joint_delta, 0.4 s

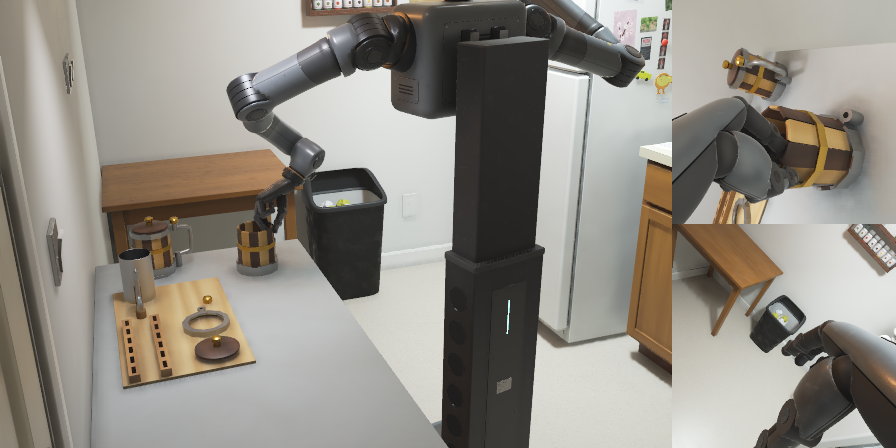R joints -29 61 57 134 80 -89 13, 373 -478 1342, 0 0 -100, 100 0 0, 96, tips 17 -13 122, 29 106 123, 6 107 125, -18 107 121. L joints 34 62 -70 99 -149 93 -77, 384 348 935, -34 22 -91, -56 -83 1, 0, tips 17 -39 123, 24 -55 125, 6 -55 124, -14 -43 57. Torso joints 893. Base. Camera -1295 1072 1603, 82 -45 -34, -49 -87 -3

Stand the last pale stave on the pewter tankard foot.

R500501499500500500501500 L501489496493492512508500t503484494i499509497m500507497r500500500 B500500500
